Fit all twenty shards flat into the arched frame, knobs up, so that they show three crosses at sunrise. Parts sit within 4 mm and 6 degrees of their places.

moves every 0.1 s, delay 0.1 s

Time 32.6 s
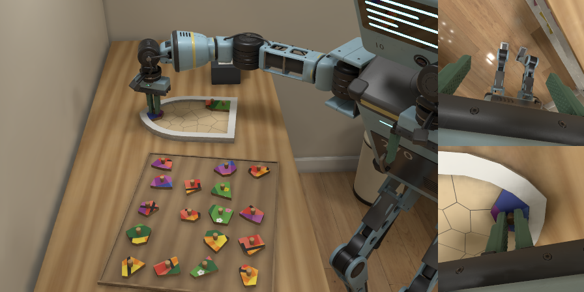C536 R446721592500600500405500530011e522666593 L600658434500600500434500575110e641639380

hold
hold
R500496500
R500487500
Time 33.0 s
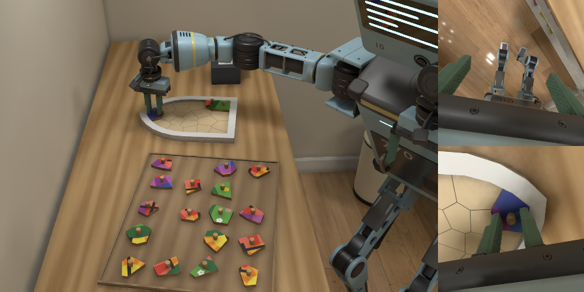C536 R446721592500600500405500530027e522666593 L600658434500600500434500575110e641639380

R502484496
R506487489
R511492478500499500500
R516496467
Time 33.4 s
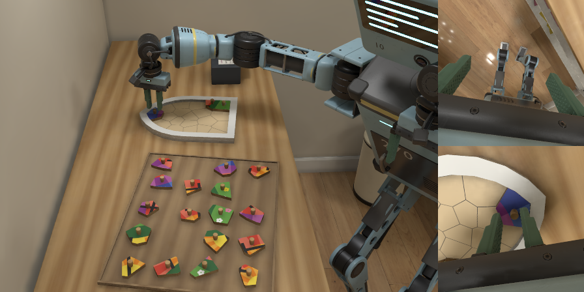C536 R447715589500600500405500530027e524664596 L600658434500600500434500575110e641639380

R520499458
R522500453
R523500451
R523500450
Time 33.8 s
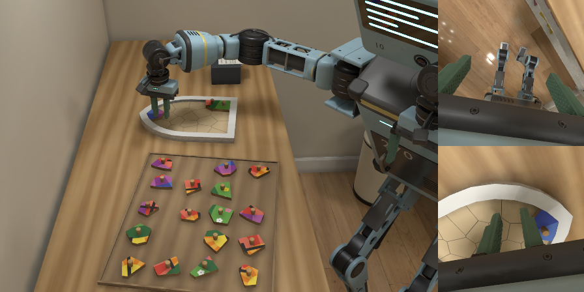C536 R456714570499600501404499529027e527665599 L600658434500600500434500575110e641639380

R524501449
R524500449
R523500449e492497489 Le500500501
R523500450
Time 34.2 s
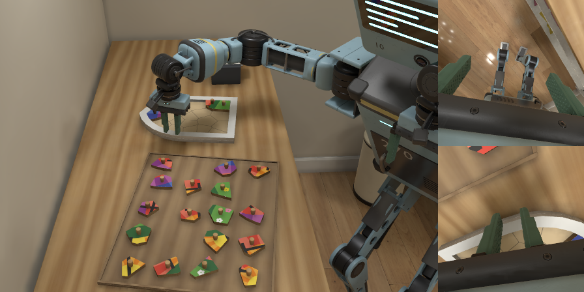C536 R466714548500600501404499529027e524664596 L600658434500600500434500575110e641639380

R523499450
R524501451
R523500451
R523500450e486495475
